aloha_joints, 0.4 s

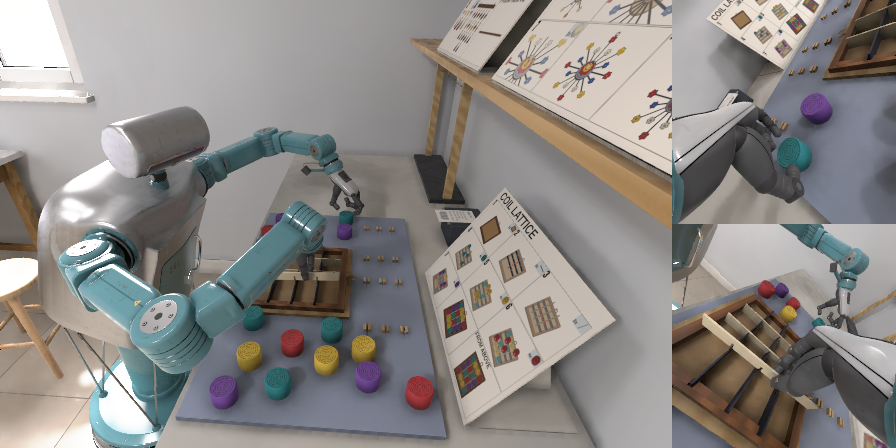R joints 116 38 -75 94 115 -76 -35, 557 -91 76, 0 -1 -100, -5 100 -1, 0, tips 15 37 125, 21 52 124, 4 51 123. L joints 124 62 -90 104 88 -63 17, 627 264 49, 0 0 -100, -88 47 0, 33, tips 15 -14 109, 15 -80 110, 6 -43 75. Torso joints 72. Base. Camera 690 -771 616, -8 86 -51, 100 10 1
[2.164, 1.075, -1.568, 1.812, 1.535, -1.100, 0.290, 0.34, 0.015, -0.014, 0.109, 0.015, -0.080, 0.110, 0.006, -0.043, 0.075, 2.029, 0.657, -1.314, 1.646, 2.013, -1.333, -0.605, 0.00, 0.015, 0.037, 0.125, 0.021, 0.052, 0.124, 0.004, 0.051, 0.123, 0.072, 0.000, 0.000, 0.000]

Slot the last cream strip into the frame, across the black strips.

[2.163, 1.075, -1.568, 1.812, 1.535, -1.099, 0.289, 0.34, 0.015, -0.014, 0.110, 0.015, -0.080, 0.110, 0.006, -0.043, 0.074, 2.049, 0.612, -1.342, 1.606, 1.999, -1.380, -0.580, 0.00, 0.014, 0.043, 0.123, 0.021, 0.048, 0.123, 0.005, 0.049, 0.122, 0.072, 0.000, 0.000, 0.000]
